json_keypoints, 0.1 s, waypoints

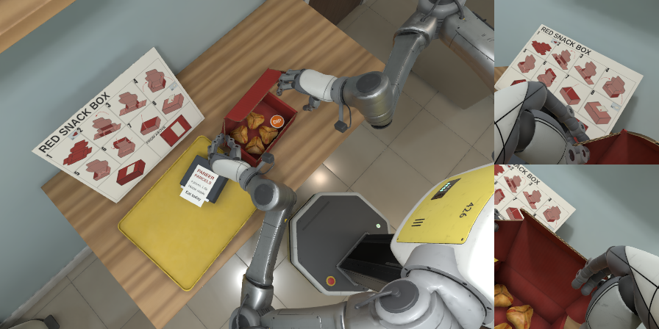R 551 -19 218, 27 5 -96, 94 20 27, 70, tips 12 8 134, 25 94 135, 7 94 135, -11 94 131. L 615 199 182, 66 -55 -52, -66 -75 -4, 0, tips 17 -42 133, 25 -56 134, 6 -57 135, -11 -44 69. Base. Camera 375 346 939, 18 -18 -97, -71 -71 0
{"right": {"points": [518.6, -25.4, 333.8, 508.2, -28.1, 206.1, 593.0, -10.1, 230.6], "thumb": [11.5, 7.6, 134.2], "index": [25.2, 93.7, 135.3], "middle": [6.7, 94.0, 135.0], "ring": [-11.0, 94.2, 131.3]}, "left": {"points": [536.4, 264.8, 244.2, 608.6, 191.1, 181.9, 621.8, 206.1, 182.7], "thumb": [17.2, -42.3, 133.5], "index": [24.8, -56.3, 134.3], "middle": [6.1, -57.3, 134.9], "ring": [-10.8, -43.7, 68.8]}, "base": [0.0, 0.0, 0.000]}

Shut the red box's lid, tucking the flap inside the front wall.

{"right": {"points": [514.0, -25.3, 340.1, 505.6, -26.9, 212.8, 587.0, -9.7, 236.6], "thumb": [11.5, 9.6, 134.2], "index": [25.2, 89.7, 135.3], "middle": [6.7, 91.1, 135.0], "ring": [-11.0, 91.2, 131.3]}, "left": {"points": [546.6, 266.4, 248.9, 618.9, 192.7, 187.0, 632.1, 207.7, 187.8], "thumb": [19.0, -60.9, 126.3], "index": [23.1, -49.0, 132.0], "middle": [5.6, -46.4, 130.0], "ring": [-10.8, -43.7, 65.8]}, "base": [-0.1, -0.2, 0.000]}
